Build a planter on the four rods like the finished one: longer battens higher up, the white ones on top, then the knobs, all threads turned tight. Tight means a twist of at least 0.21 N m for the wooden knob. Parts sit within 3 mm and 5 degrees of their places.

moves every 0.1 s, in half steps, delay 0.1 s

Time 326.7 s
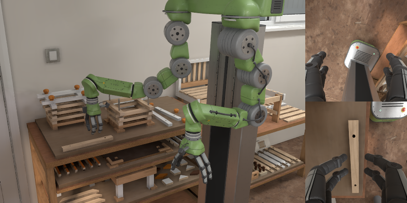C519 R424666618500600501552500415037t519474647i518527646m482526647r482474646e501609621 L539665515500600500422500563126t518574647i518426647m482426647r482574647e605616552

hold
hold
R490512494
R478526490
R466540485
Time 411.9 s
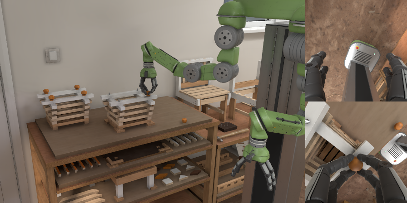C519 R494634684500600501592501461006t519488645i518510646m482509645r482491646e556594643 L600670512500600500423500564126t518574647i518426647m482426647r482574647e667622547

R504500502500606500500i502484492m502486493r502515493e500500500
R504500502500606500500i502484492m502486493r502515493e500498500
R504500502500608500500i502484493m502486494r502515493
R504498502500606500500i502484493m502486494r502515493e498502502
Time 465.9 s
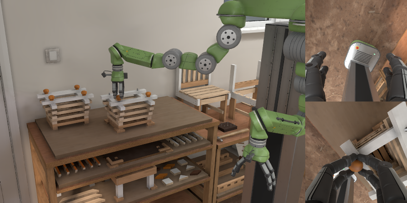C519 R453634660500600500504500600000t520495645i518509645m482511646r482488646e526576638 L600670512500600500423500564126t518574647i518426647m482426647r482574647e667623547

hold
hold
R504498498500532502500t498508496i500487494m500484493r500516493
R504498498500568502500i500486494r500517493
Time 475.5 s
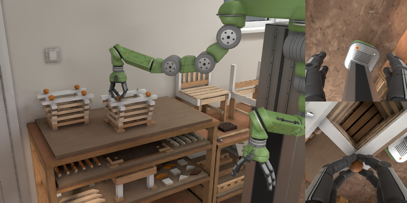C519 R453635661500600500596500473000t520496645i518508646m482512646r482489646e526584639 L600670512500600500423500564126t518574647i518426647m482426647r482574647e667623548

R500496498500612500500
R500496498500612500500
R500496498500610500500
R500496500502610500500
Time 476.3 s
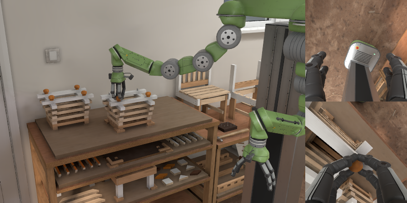C519 R453635660500600500464500407000t520498644i518507645m482511646r482488646e525589639 L600670512500600500423500564126t518574647i518426647m482426647r482574647e667623547

R502496502500612500500
R504496500500612500500
R504496500500612500500
R504496500500610500500
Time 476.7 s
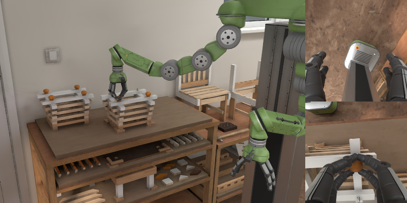C519 R452635660500600500407500463000t520498644i518507645m482511646r482488646e525590639 L600670512500600500423500564126t518574647i518426647m482426647r482574647e667623548

R504496500500610500500
R504496500500612500500
R506496500500610500500
R506496500500600500500
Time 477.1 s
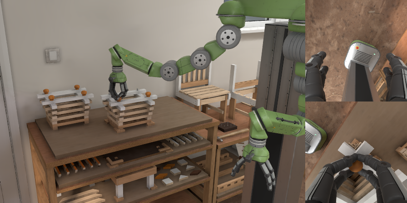C519 R452635661500600500410500544000t520498644i518507645m482511646r482488646e524591639 L600670512500600500423500564126t518574647i518426647m482426647r482574647e667623548

R504496500500584500500
R504496498500550500500
Rt498504498i500487494m500487494r500516493
R504496498500502502500t498503499i500489495m500489495r500514494
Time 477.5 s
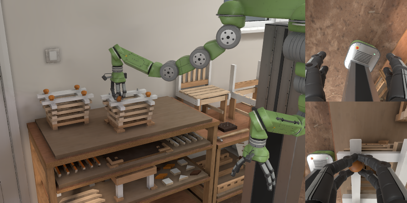C519 R452635661501600500448500586000t520498644i518507645m482511646r482488646e524591639 L600670512500600500423500564126t518574647i518426647m482426647r482574647e667623548

Rt498504498i500487494m500487494r500516493
Rt498503499i500490496m500490496r500513495
Rt499502499
Rt499498500i500495497m500494497r500509496
Rt499489502i500504500m500502500r500500499
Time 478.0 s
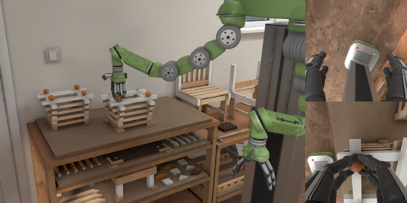C519 R452635661500600500451500587000t520498644i518507646m482511646r482488646e524591639 L600670512500600500423500564126t518574647i518426647m482426647r482574647e667623548

R504498498500498500500t499484502i500511501m500507501r500494500
R504498498500492500500t499483503i500512501m500508501r500493500
R506498498500466500500t498483503i500511501r500494500
R504496498500434500500t498492501i500505500m500503500r500496500
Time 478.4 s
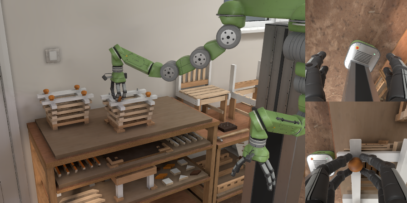C519 R453635661500600500446500584018t519483646i518517646m482518647r482482646e524591639 L600670512500600500423500564126t518574647i518426647m482426647r482574647e667623548

R502498500500410500500t499499500i500501500r500499500
R502498500500396500500t500503500
R504498500500390500500r500501500
R504496500500390500500
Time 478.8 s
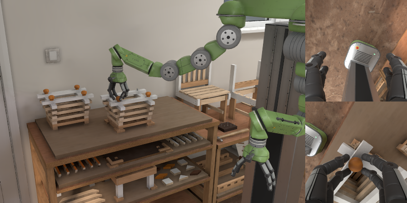C519 R453635660500600500405500530024t518480647i518520647m482519647r482480646e524591639 L600670512500600500423500564126t518574647i518426647m482426647r482574647e667623547

R504496500500390500500
R502496500500388500500
R502498498500388500500
R504498498500388500500
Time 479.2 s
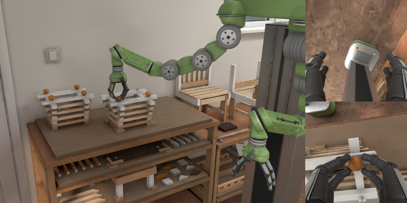C519 R453635661500600500409500460022t518481647i518519647m482519646r482481646e525590639 L600670512500600500423500564126t518574647i518426647m482426647r482574647e667623548

R504498500500390500500
R504498500500390500500
R504498500500390500500
R502496500500388500500
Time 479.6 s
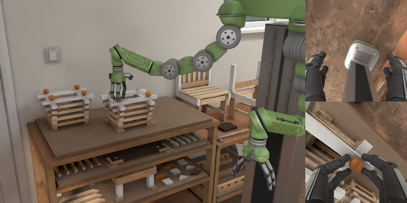C519 R453635661500600500478500402022t518481647i518519647m482519646r482481646e525589639 L600670512500600500423500564126t518574647i518426647m482426647r482574647e667623548

R502496498500388500500
R504498498500390500500
R504498500500390500500
R502498500500388500500
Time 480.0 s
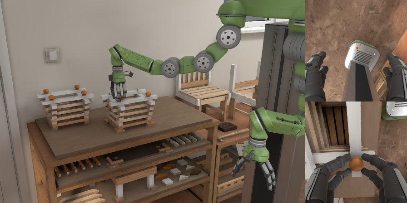C519 R453635660500600500549500413022t518481647i518519647m482519646r482481646e525587639 L600670512500600500423500564126t518574647i518426647m482426647r482574647e667623548

R502498500500390500500
R504496498500390500500
R504496498500388500500
R502496498500388500500
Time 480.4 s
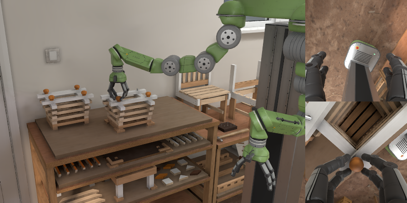C519 R453635661500600500599500487022t518481647i518519647m482519646r482481646e526584639 L600670512500600500423500564126t518574647i518426647m482426647r482574647e667623548

R502498500500390500500
R504498500498390500500
R504498500498388500500
R502496500500388502500
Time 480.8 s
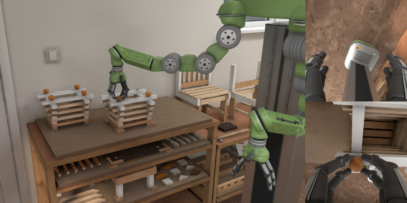C519 R453635660501600500576499564022t518481647i518519647m482519646r482481646e526581638 L600670512500600500423500564126t518574647i518426647m482426647r482574647e667623548

R502496500500390502500
R504498500500392500500
R504498498500400500500
R502498498500416500500
